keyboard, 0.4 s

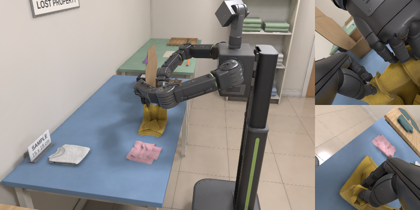R 32 710 1503, 2 99 13, -18 13 -98, 0, tips 12 30 104, 18 42 106, 4 43 106, -11 39 103, -23 40 92. L -66 709 1521, 2 99 13, -18 13 -97, 2, tips 12 -29 105, 19 -44 106, 1 -43 106, -11 -39 103, -23 -40 92. Base. Camera 821, 0 42 91, 100 1 0

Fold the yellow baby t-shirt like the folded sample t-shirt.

R> a6 f1 s34 i4 l1 x1 L> a6 f1 s34 i4 l1 x2
